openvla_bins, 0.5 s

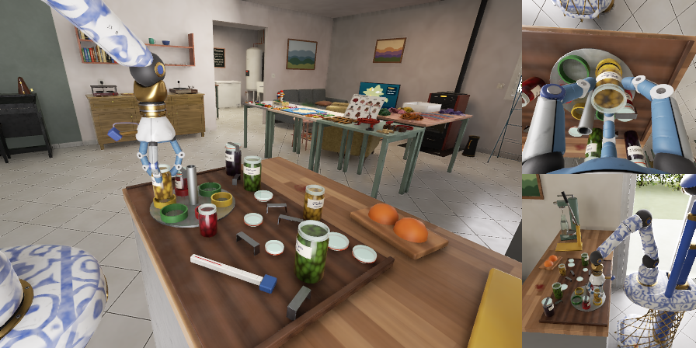R -260 -2 674, -3 92 38, -14 -38 91, 42, tips 0 -29 146, 25 15 146, -25 15 146. Base. Camera 366, 3 -92 -38

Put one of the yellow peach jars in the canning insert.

128 143 134 128 127 128 49 128 128 128 128 128 128 128 128 128 128 128 128
